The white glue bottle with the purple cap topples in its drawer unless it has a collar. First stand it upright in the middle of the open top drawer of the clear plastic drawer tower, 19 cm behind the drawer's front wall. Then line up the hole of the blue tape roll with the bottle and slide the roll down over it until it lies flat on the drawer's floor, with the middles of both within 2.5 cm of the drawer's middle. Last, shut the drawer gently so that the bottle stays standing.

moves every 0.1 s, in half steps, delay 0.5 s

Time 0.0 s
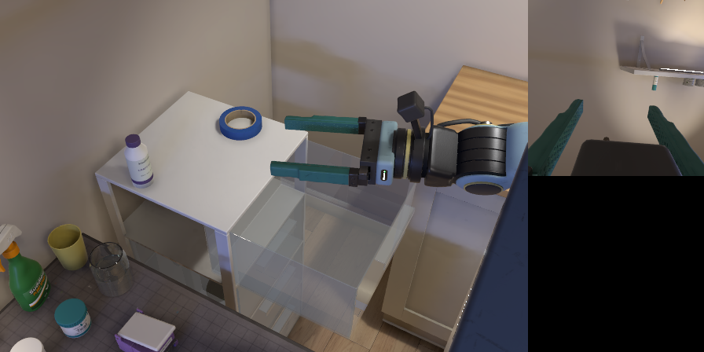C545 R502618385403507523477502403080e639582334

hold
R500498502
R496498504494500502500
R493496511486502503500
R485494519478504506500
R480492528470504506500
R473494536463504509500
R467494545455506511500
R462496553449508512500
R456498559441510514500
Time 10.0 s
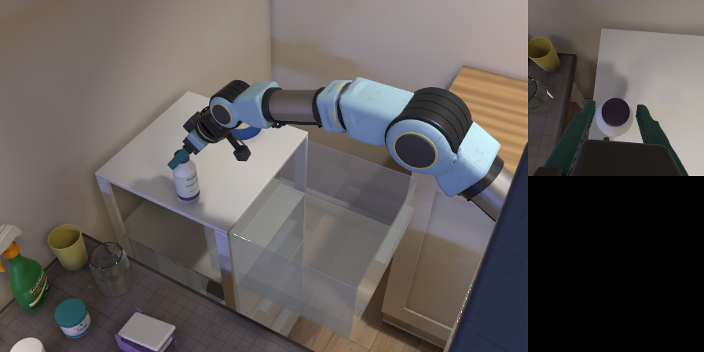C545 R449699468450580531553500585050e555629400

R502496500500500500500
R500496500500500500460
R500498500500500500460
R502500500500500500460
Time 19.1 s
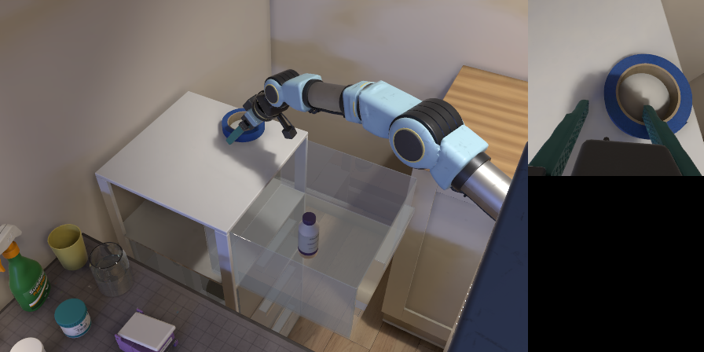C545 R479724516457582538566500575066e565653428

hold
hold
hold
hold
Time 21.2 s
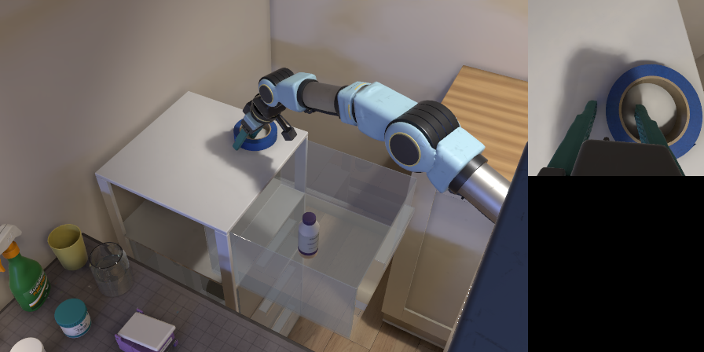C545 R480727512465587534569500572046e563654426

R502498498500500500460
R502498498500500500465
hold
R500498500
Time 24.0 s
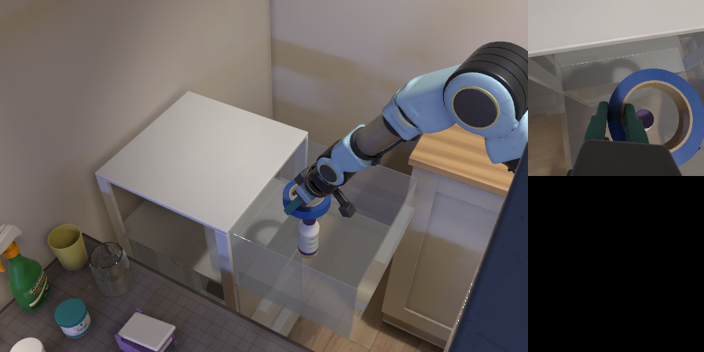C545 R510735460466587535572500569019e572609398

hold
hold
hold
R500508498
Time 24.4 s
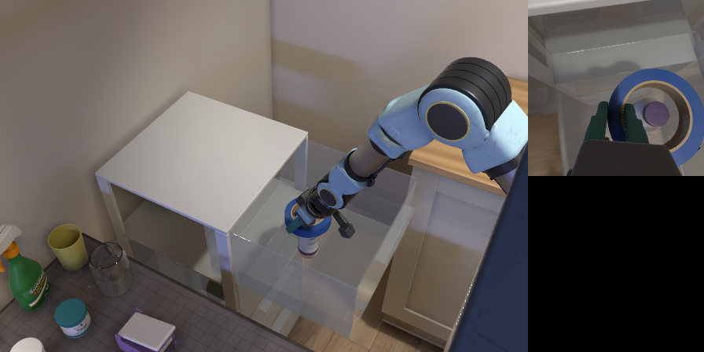C545 R510749459467587535572500569019e566617402

R500520498
R500530500
R500536500
R500544500
R502548500
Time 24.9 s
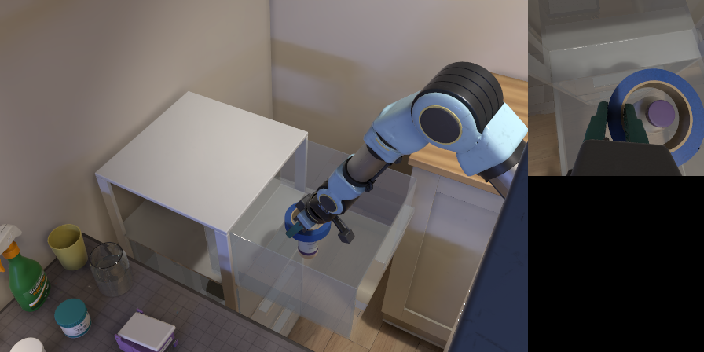C545 R511751459466587535572500569019e565619403

R502548500
R502548500
R500548500
R502548500
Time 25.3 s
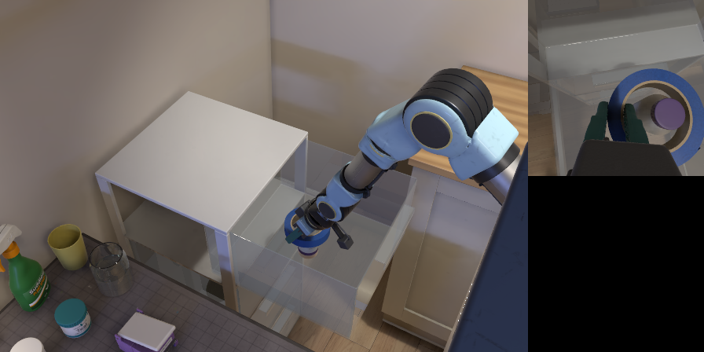C545 R510758459467587535572500569019e562624405

R502540498
R502530498
R500520500
R502518500
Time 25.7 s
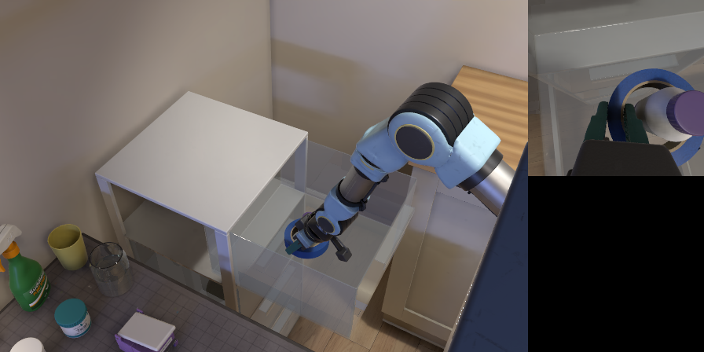C545 R510769459467587535572500569019e558632408

hold
R500502500500500502515
R500500500500500500506
hold
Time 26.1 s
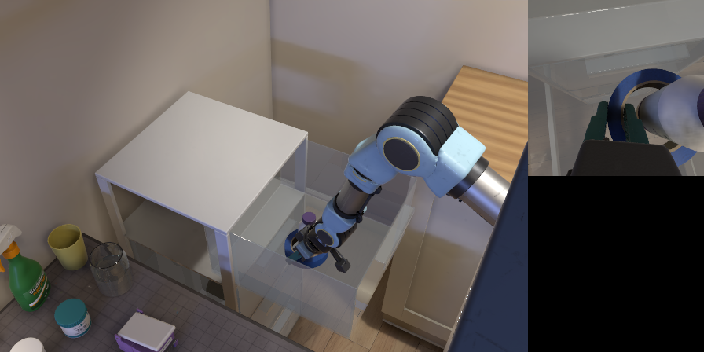C545 R510778459466587535572500569019e555640411

R500498498500500500500
R502498500
hold
hold
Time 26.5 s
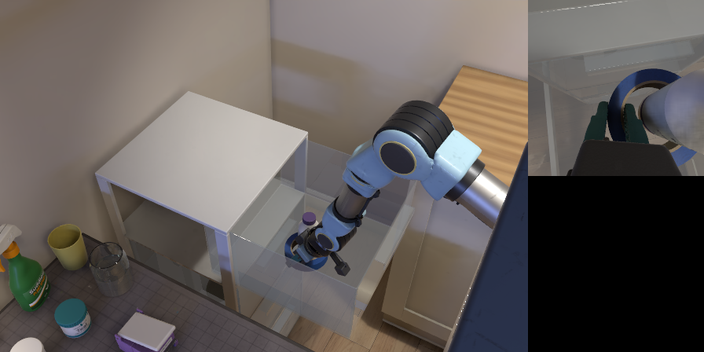C545 R510780459466587536572500569019e555642412

hold
R502480498
R504460496
R502444496
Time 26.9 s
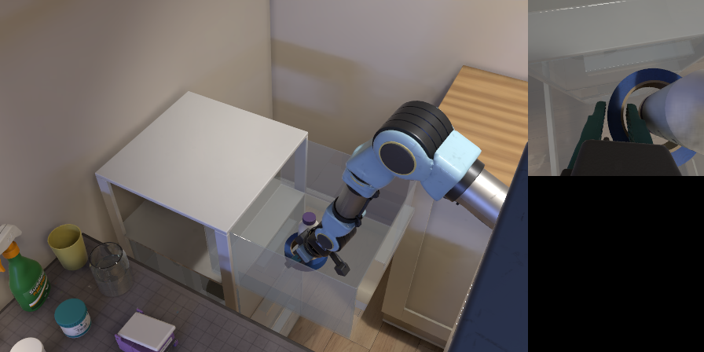C545 R510781459466587536572500569025e555642411

R500434496
R498416496
R498400494
R504394494498498498500
R512392495498494496500
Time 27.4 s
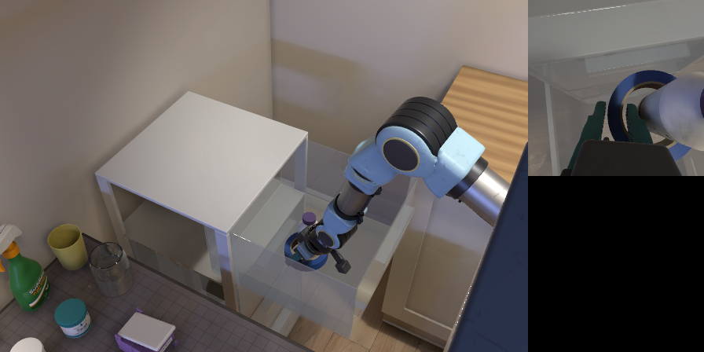C545 R511777459466587536572500569025e556638410

R522394494498492496500
R530396494496492496500
R543404491496490494500
R557414486495490492500
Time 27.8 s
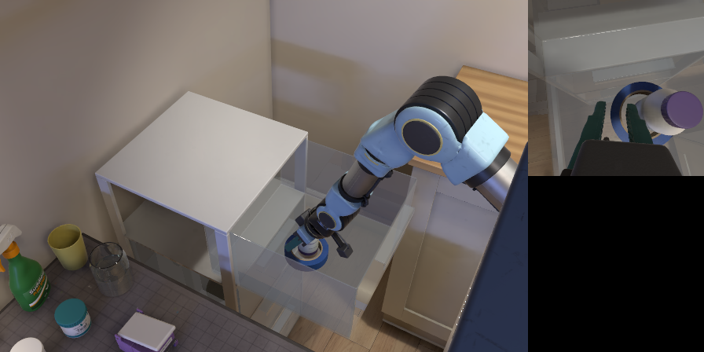C545 R510759458466587536572500569025e561625405

R574434476493490492500
R590458469494490494500
R598480467496490494500
R602494464496490494500
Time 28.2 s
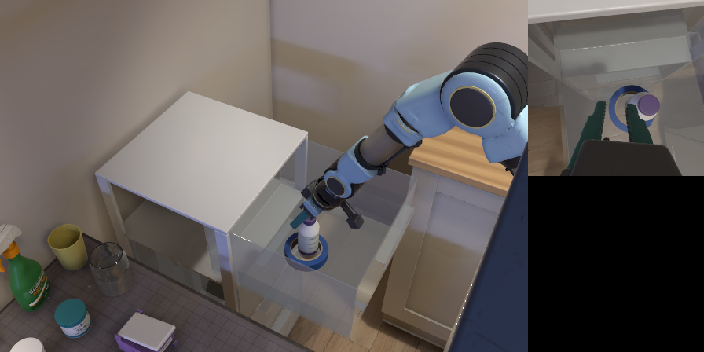C545 R514737456467589532569500572025e575608399

R602500464496490494500
R604502464496490494500
R602502462494490494500
R602502462494490494500
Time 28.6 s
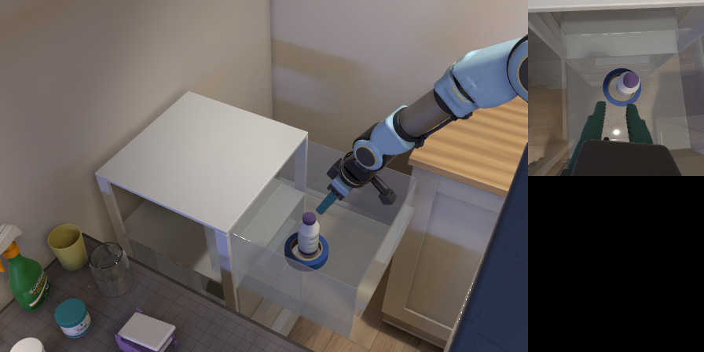C545 R530723451469591526563499577025e593596396

R594510467496492494500
R582524472496494496500
R553544482498496498500
R521560492498498498500
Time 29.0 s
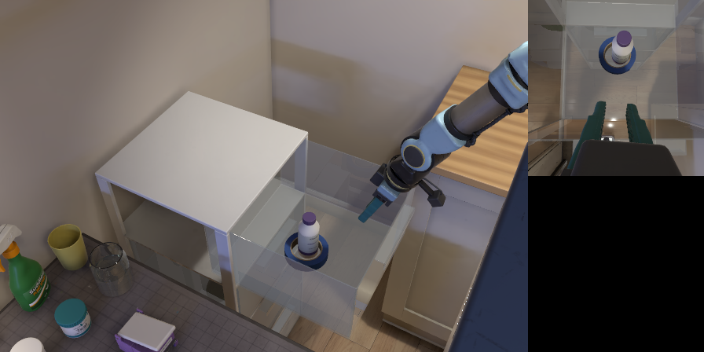C545 R552722444471593522557499582025e609590394

R504558498
R502542500
R500520500
hold
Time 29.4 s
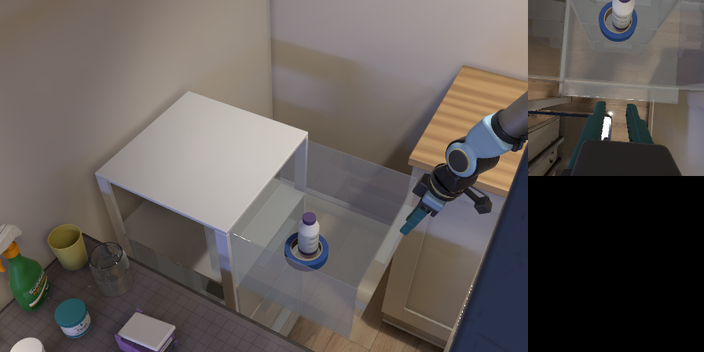C545 R572725436473595517552500585025e623588394

R500498500
hold
hold
R490498505
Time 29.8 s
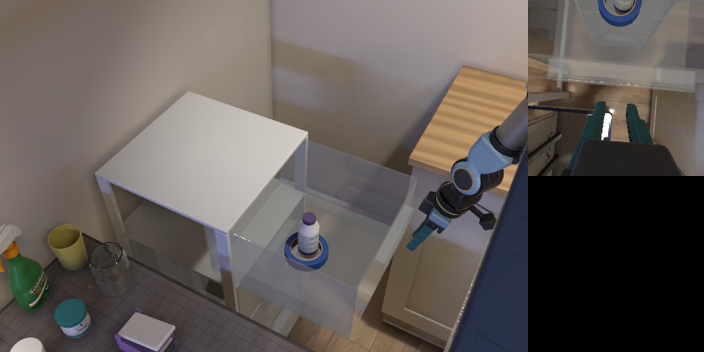C545 R575737435473595515551500586025e619593404

R481498511
R475500514
R475500514
R473498516
R467498520502500502500
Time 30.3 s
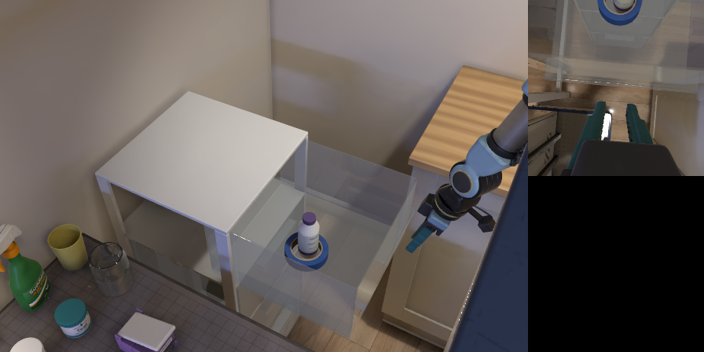C545 R575737435474595516551500586025e618594405

R458498525
R448498532502500504500
R439498537
R437498539502500504500
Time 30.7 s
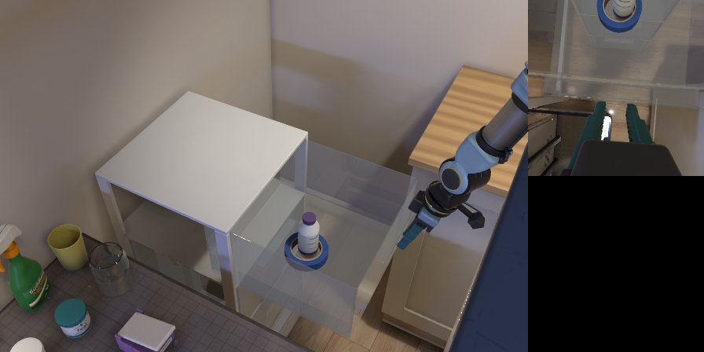C545 R570737438474595515552500586025e615595406

R435498539502500504500
R435498539502500504500
R435498539504500504500
R435498539504500504500
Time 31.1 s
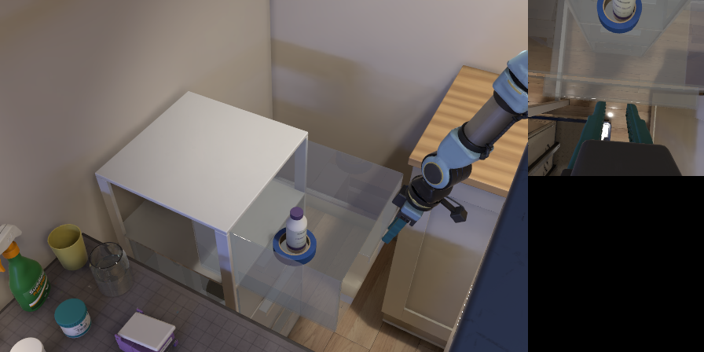C545 R561737443473595516551500586025e610597408

R435498539502500504500
R435498539502500504500
R437498537502500504500
R437498537502500506500
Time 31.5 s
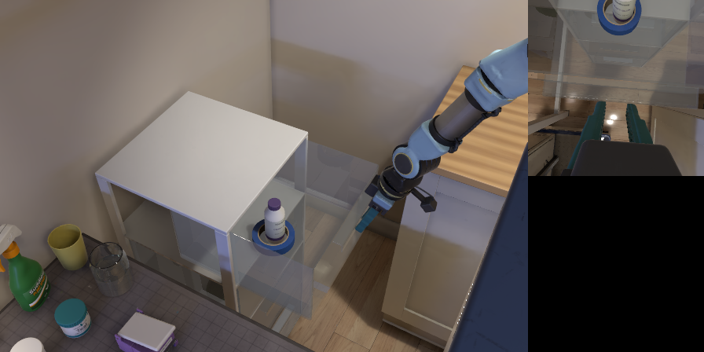C545 R548737452471594517551501586025e602601411

R437498537e463528509
R437498539502500504500e458530507
R439498537504500504500e465530509
R446498532
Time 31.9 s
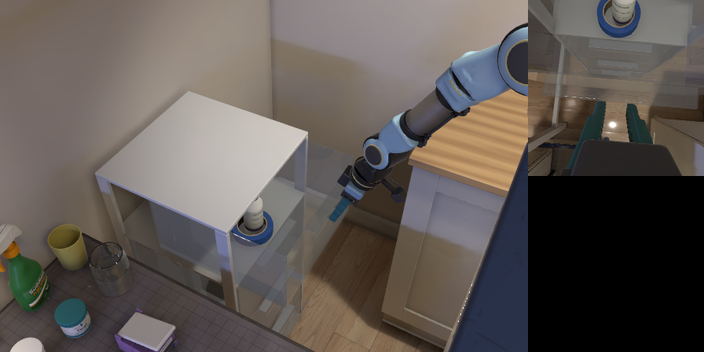C545 R533737460469593518551500586025e594606413

R456498527502500504500
R465498521
R475498516
R479498512
